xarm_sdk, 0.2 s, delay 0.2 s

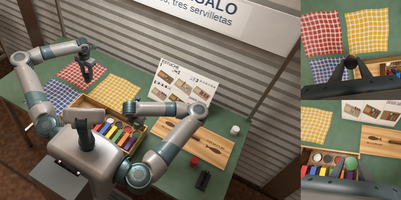R 449 -19 144, 38 -1 -93, -1 -100 1, 47. L 567 441 178, 0 0 -100, 0 -100 0, 47. Base. Camera -314 -412 1390, 59 26 -77, 49 -87 8
right.set_servo_cartesian([448.7, -18.8, 144.1, 179.7, -22.2, -0.3])
right.set_gripper_position(311)
left.set_servo_cartesian([567.3, 441.4, 177.6, 179.9, 0.2, 0.2])
left.set_gripper_position(311)
base.move(0.0, 0.0, 0.0)

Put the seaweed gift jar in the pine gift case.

right.set_servo_cartesian([446.7, -16.5, 134.3, 179.9, -22.1, -0.4])
right.set_gripper_position(272)
left.set_servo_cartesian([567.4, 440.7, 178.4, 180.0, 0.1, 0.2])
left.set_gripper_position(273)
base.move(0.2, -0.1, 0.0)
